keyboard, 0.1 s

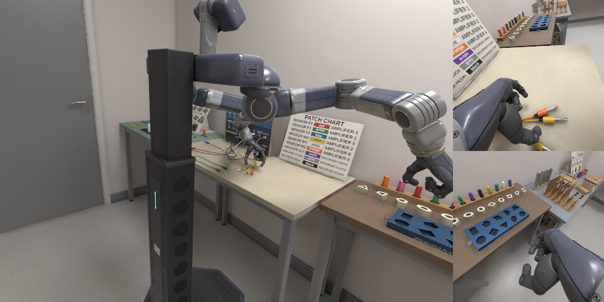R 509 248 552, 2 90 44, 90 18 -40, 10, tips 17 29 106, 18 65 108, 6 43 74, -10 40 66, -21 39 59. L 175 448 1200, -11 91 -40, -96 0 27, 44, tips 15 -6 121, 15 -87 121, 6 -44 74, -10 -40 66, -21 -39 60. Base. Camera 496, 2 30 95, 100 -6 0

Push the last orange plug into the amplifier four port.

R> x1 L> d3 f2 s11 k1 l3 x1
